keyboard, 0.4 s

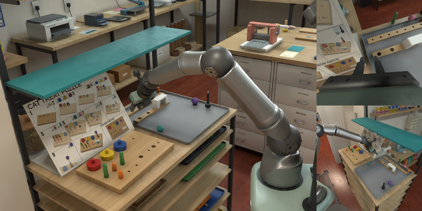R -140 728 1459, -38 79 48, 78 0 63, 28. Base. Camera 832, -2 44 90, 100 5 0

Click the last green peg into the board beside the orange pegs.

> a3 f13 w96 i1 e7 z6
